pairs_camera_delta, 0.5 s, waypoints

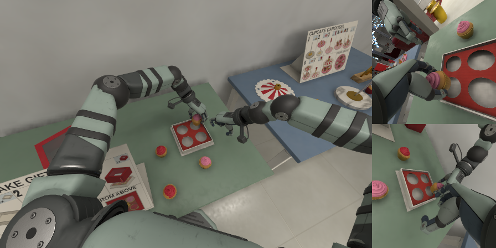R 143 25 620, 0 58 82, -78 -51 36, 37, tips 13 5 95, 13 74 96, 5 36 62, -9 34 55. L 53 -24 716, 0 58 82, -92 -33 23, 43, tips 13 -11 104, 20 -67 105, 5 -67 105, -8 -34 52. Base. Head 14 55. Camera 657, 0 -57 -82

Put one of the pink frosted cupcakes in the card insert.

R: position x=+0 y=+0 z=+0 grip=+1 thumb thumb_x=+1 thumb_y=+0 thumb_z=+0 index index_x=+0 index_y=+1 index_z=+0 middle middle_x=+0 middle_y=+0 middle_z=+0 ring ring_x=+0 ring_y=+0 ring_z=+0 | L: position x=-4 y=+10 z=+16 grip=-15 thumb thumb_x=+0 thumb_y=-3 thumb_z=+0 index index_x=+0 index_y=+2 index_z=+0 middle middle_x=+0 middle_y=+2 middle_z=+0 ring ring_x=+0 ring_y=+0 ring_z=-1 | base forward=+0 left=+0 turn_left=+0.0 | head pan=+0.0 tilt=-0.2
